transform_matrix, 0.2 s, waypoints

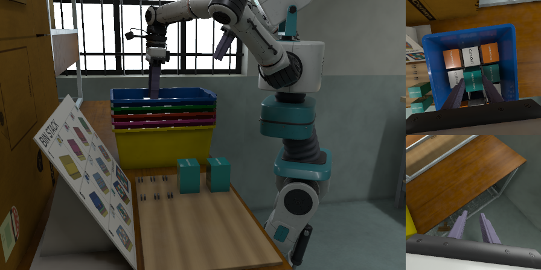R 425 -328 1209, 45 9 -89, -20 -96 -20, 38. L 452 329 1112, 6 4 -100, 55 -84 0, 51. Base. Camera -95 1447 1330, 30 -91 -27, -95 -32 2
right matrix: 0.872 -0.202 0.445 0.425 -0.268 -0.959 0.090 -0.328 0.409 -0.198 -0.891 1.209; gripper: 0.038
left matrix: 0.833 0.550 0.060 0.452 0.548 -0.835 0.037 0.329 0.071 0.002 -0.997 1.112; gripper: 0.051
base: 0.000 0.000 0.000

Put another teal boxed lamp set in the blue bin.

right matrix: 0.872 -0.202 0.445 0.425 -0.268 -0.959 0.090 -0.327 0.409 -0.198 -0.891 1.209
left matrix: 0.835 0.549 0.021 0.455 0.549 -0.836 0.014 0.331 0.025 0.000 -1.000 1.097; gripper: 0.045
